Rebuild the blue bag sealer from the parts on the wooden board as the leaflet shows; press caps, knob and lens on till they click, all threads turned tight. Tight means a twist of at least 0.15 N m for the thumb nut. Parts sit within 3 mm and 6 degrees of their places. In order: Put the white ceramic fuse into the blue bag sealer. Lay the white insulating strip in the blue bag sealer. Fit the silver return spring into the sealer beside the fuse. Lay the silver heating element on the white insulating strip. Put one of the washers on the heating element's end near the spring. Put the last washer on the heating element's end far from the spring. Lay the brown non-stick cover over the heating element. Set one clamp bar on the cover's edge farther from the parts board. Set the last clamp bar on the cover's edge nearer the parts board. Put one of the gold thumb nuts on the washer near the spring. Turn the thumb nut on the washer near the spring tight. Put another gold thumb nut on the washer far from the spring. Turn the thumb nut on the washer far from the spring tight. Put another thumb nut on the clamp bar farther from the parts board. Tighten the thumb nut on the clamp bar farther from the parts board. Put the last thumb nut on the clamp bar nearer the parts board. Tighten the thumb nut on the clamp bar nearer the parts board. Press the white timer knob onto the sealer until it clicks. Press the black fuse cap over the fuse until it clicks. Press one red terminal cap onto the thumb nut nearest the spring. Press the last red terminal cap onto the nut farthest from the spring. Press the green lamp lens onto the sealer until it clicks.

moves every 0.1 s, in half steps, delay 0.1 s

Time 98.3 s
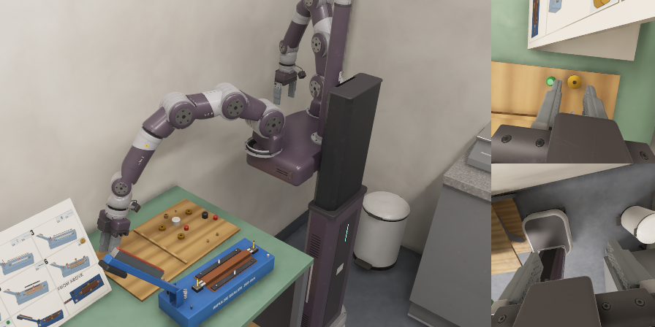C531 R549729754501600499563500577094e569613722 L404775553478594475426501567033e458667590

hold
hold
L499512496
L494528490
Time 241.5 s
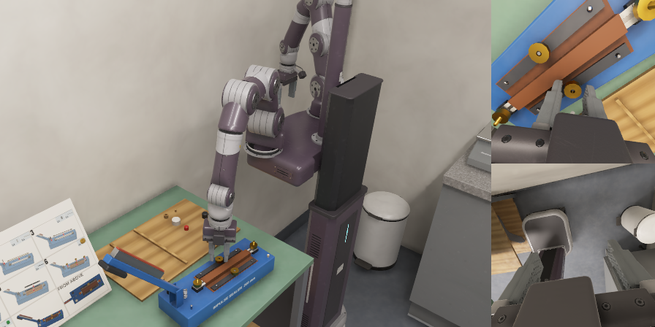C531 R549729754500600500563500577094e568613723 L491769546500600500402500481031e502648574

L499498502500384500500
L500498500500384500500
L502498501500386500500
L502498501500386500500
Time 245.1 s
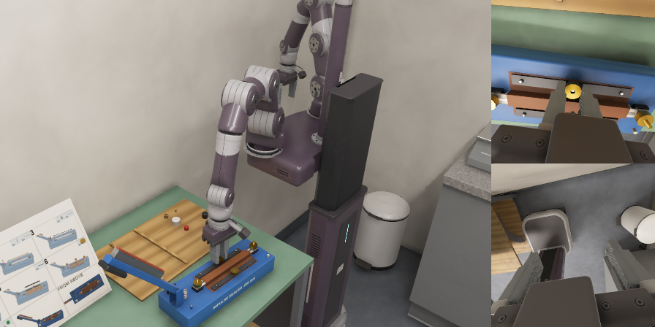C531 R549729754500600500563500577094e568613723 L491770547500600500584500555022e502649573

L500498500500616500500
L500498500499610502500
L500498500499570502500
L500498500500528500500
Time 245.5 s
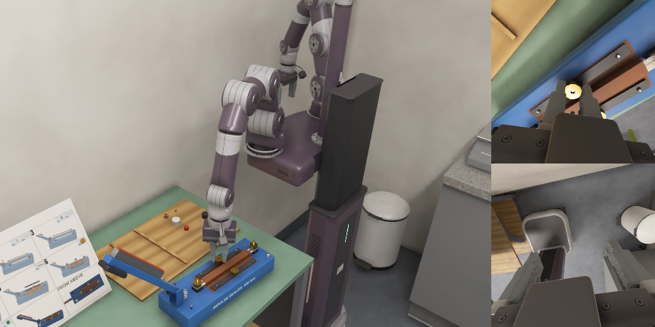C531 R549729754500600500563500577094e568613723 L491770547500600500599500490022e502649574

hold
hold
L500498500499496502510
L500498500499484502509
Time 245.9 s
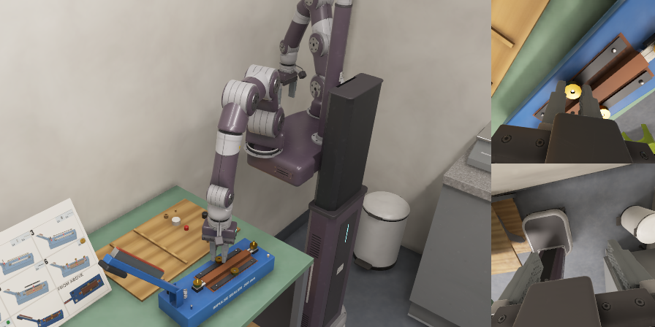C531 R549729754500600500563500577094e568613723 L491770547500600500599500485022e502649574

L501498502500448500500
L501498502501408498500
L501498502498388499500
L501498502498386499500
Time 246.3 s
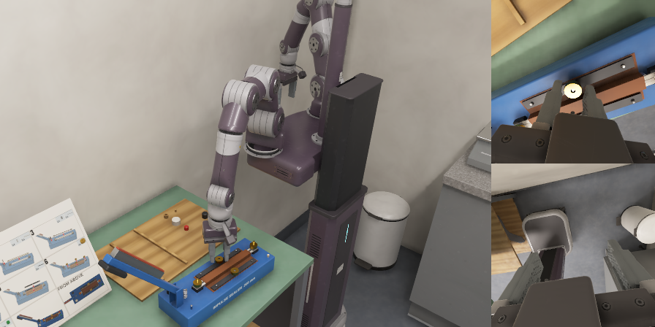C531 R549729754500600500563500577094e568613723 L491769546500600500595500530031e502649574

L501498502500384500500
L500498500500384500500
L500498500500384500500
L499498502500384500500
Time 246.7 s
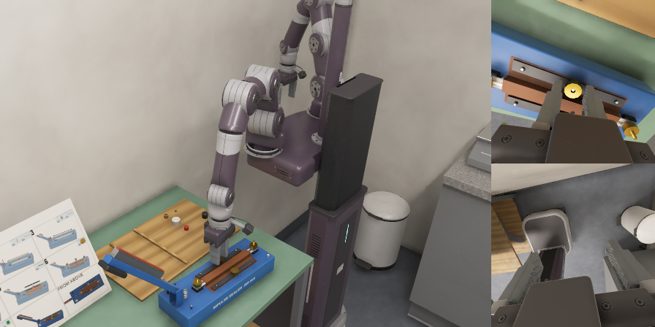C531 R549729754500600500563500577094e568613723 L491769546500600500533501595031e502649574

L501498502500384500500
L502498501501386498500
L502498501500384500500
L499500502500386500500
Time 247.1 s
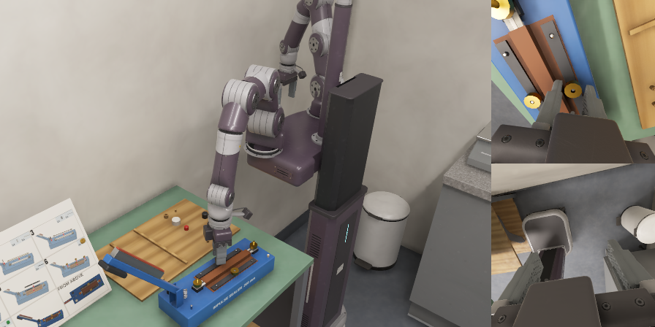C531 R549729754500600500563500577094e568613723 L491769546500600500461500592031e502648574

L499500502500384500500
L500498500500384500500
L500498500500384500500
L501498502500384500500
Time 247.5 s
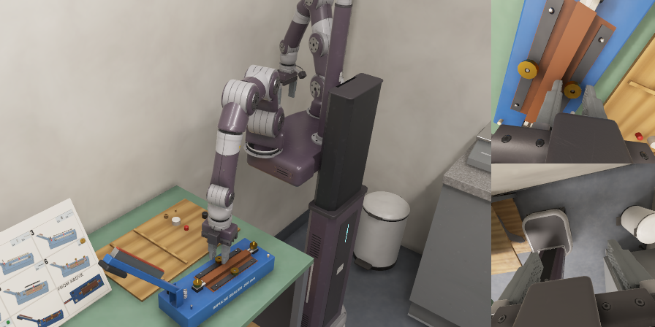C531 R549729754500600500563500577094e568613723 L491769546500600500405500532031e502649574

L501498502500386500500
L502498501500386500500
L500498500500384500500
L500498500498384499500
